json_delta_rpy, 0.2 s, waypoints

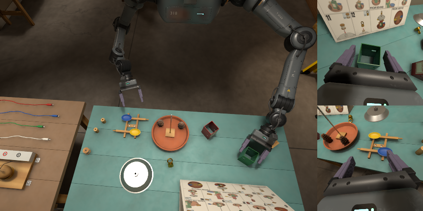R 454 -273 89, 77 28 -57, 34 -94 0, 94. L 702 342 78, 71 -44 -55, -53 -85 0, 82. Base. Camera 953 -59 995, -47 -7 -88, -9 100 -3

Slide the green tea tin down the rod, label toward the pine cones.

{"right": {"position": {"x": 0.2, "y": 0.1, "z": 0.1}, "rotation": {"roll": 0.0, "pitch": 0.1, "yaw": -0.1}}, "left": {"position": {"x": 0.3, "y": -0.2, "z": 0.0}, "grip": 0.58}}
